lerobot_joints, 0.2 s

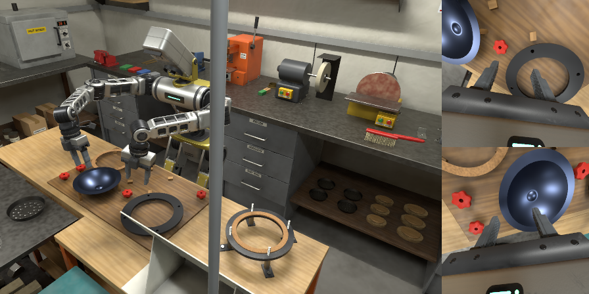R joints 100 14 -100 48 -67 84 -147, 590 -85 108, 0 22 -98, 0 98 22, 62. L joints 108 32 -108 70 -65 81 -128, 553 177 122, 3 -18 -98, -29 94 -18, 62. Torso joints 380. Base. Camera 1207 927 823, -74 -44 -51, -53 85 3
{"right_j1.pos": 100.1, "right_j2.pos": 14.0, "right_j3.pos": -99.6, "right_j4.pos": 48.5, "right_j5.pos": -67.4, "right_j6.pos": 84.1, "right_j7.pos": -146.5, "right_grip.pos": 57, "left_j1.pos": 108.2, "left_j2.pos": 32.1, "left_j3.pos": -107.5, "left_j4.pos": 69.8, "left_j5.pos": -65.4, "left_j6.pos": 81.2, "left_j7.pos": -128.3, "left_grip.pos": 56, "t1.pos": 380.0, "forward.pos": 0.0, "left.pos": 0.0, "turn_left.pos": 0.0}

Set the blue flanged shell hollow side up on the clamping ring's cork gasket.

{"right_j1.pos": 99.9, "right_j2.pos": 14.1, "right_j3.pos": -99.3, "right_j4.pos": 48.2, "right_j5.pos": -67.2, "right_j6.pos": 84.2, "right_j7.pos": -146.8, "right_grip.pos": 57, "left_j1.pos": 105.1, "left_j2.pos": 21.1, "left_j3.pos": -104.9, "left_j4.pos": 59.3, "left_j5.pos": -64.3, "left_j6.pos": 81.8, "left_j7.pos": -136.3, "left_grip.pos": 56, "t1.pos": 380.2, "forward.pos": -0.2, "left.pos": 0.0, "turn_left.pos": 0.0}
